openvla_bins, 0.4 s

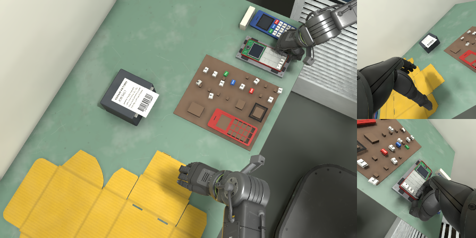R 326 -181 1270, 30 39 87, -83 -35 44, 4, tips 14 27 91, 15 51 91, 5 37 62, -8 34 56, -18 34 49. L 63 138 1002, 9 30 95, 88 43 -22, 81, tips 13 10 103, 18 -89 104, 3 -90 105, -11 -90 102, -24 -88 86. Camera 2010, -9 -30 -95

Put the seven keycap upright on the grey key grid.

127 128 124 128 128 128 15 128 128 128 128 128 128 128 128 128 128 128 128 128 128 128 128 128 128 128 128 128 255 128 128 128 128 128 128 128 128 128 128 128 128 128 128 128
